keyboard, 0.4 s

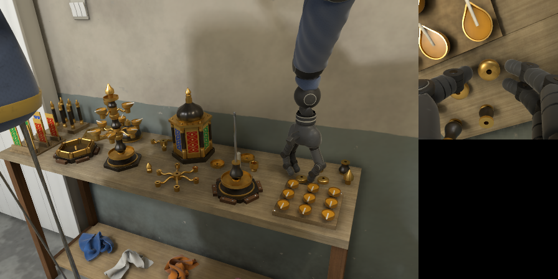R 272 608 968, 0 100 -1, -62 1 79, 46, tips 0 -35 177, 15 34 179, -15 33 178. Camera 643, -3 44 90, 100 6 0

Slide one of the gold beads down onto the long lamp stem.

> f15 s1 x1
